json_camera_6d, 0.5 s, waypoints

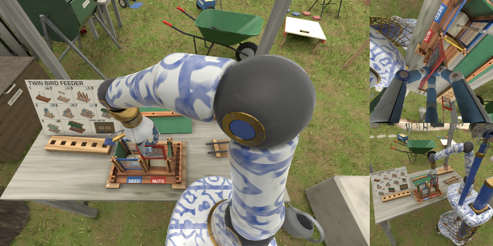R -122 79 592, 16 58 80, 1 -81 59, 0, tips 0 -11 146, 6 4 145, -5 4 146. Base. Head 0 54. Camera 1594, 0 -59 -81
{"arm": {"position": [-0.122, 0.079, 0.592], "rotation": [-0.986, 0.085, 0.141, 0.014, -0.808, 0.588], "gripper": 0.000, "thumb": [0.000, -0.011, 0.146], "index": [0.006, 0.004, 0.145], "middle": [-0.005, 0.004, 0.146]}, "base": [0.000, 0.000, 0.000], "head": [0.000, 0.943]}

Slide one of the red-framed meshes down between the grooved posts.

{"arm": {"position": [-0.122, 0.130, 0.663], "rotation": [-0.986, 0.085, 0.141, 0.014, -0.809, 0.588], "gripper": 0.008, "thumb": [0.000, 0.004, 0.137], "index": [-0.012, -0.007, 0.132], "middle": [0.014, -0.008, 0.131]}, "base": [0.000, 0.000, 0.000], "head": [0.002, 0.943]}
